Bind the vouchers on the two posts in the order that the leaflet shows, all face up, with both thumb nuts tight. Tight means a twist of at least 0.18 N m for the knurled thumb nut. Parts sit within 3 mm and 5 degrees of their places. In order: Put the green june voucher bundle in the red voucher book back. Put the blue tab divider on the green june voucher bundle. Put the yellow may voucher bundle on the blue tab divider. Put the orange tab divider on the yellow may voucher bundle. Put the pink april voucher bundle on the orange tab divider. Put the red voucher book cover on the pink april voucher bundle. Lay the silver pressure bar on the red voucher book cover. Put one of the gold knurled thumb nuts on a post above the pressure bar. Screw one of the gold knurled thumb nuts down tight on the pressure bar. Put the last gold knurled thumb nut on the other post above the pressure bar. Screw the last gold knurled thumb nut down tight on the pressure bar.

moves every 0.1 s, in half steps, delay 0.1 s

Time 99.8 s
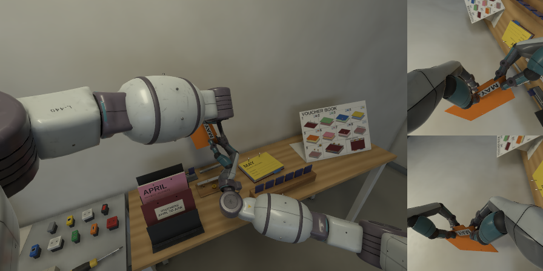C533 R498616408443444560567511574000t522545654i534566655m509566655e612654318 L495594417442557558426492433000t521451653i534435654m507434654e426527294

R499502503t503530487i496485493m499488493 L498502501t501485495i498508497m501507496
R497504503t503528488 L497502503t499500500i500501500m500501500
R495506504t503528488i496485494m498488494 L496504506t500501500i500499500m500499500
R494506506m498488494 L494504506
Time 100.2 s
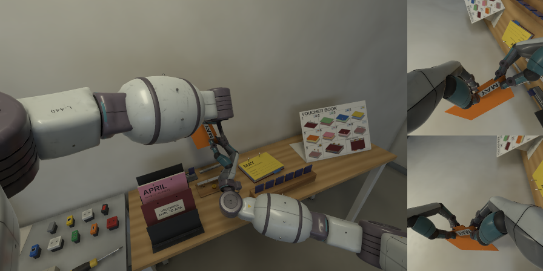C533 R498616409443444560567511574000t522548652i534564655m510565653e612654318 L495595417442557558426492433000t521452653i534434654m508434654e426528294

R494506506 L494504506t500500499i500499499m499499499
R495504504i496485493 L496504506i500499500m499499500
R495504504 Lt500504499i500494500m499495500
R494506506 L504494494t500508499i500490500m501491500
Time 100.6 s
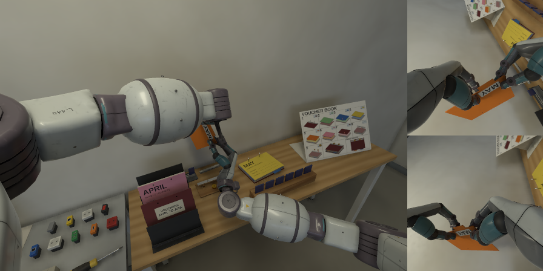C533 R497617410443444560567511574000t522548653i534564655m509565653e610655318 L494596419441557558426492433001t521454653i534432654m506433654e426529295

R490508509 L515486487t500513500i499488500m502488500e505482496
R489508510 L521480480t500513500i499488500m502487500
R503520509498504507500 L513482470500494494500t500511501i500489501m502487501
R527536510492514521500e476520485 L498482456500482481500t500510501i500489501m501488501
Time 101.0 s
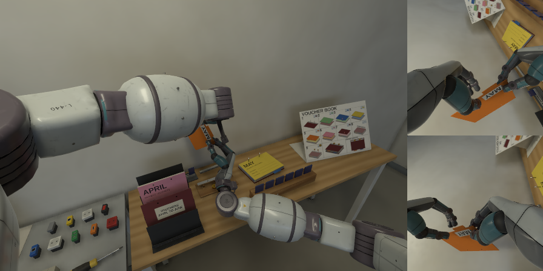C533 R495620412443444560567511573000t522548653i534564654m509565653e607656319 L497593415442557558426492433028t521467653i534419654m508419654e426525293

R540554506488522533500 L470500453499472471500i500492500
R539554504485528543500 L445518461501466464500
R535556503482532548500 L427532471502462461500e440538478
R533554504482534548500 L421540478501460460500i500499500e439542476
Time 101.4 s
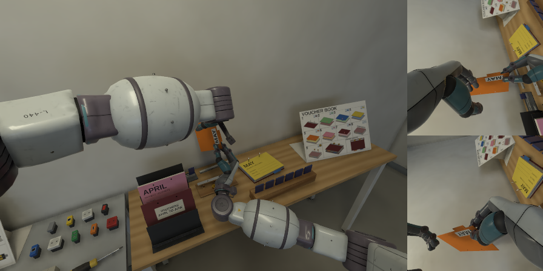C533 R505630414470439573572536559000t522548653i534564654m509565653e595665312 L489595405445570545443508418046t521475654i534409654m509409655e415531289

R533548504482534548500 L420542480500460462500e439550474
R534550501481534551500 L419550478500462462500e438556472
R532544500481534551500 L418546481502462461500e438554466
R532544500480534549500 L414552482499462460500e442560464
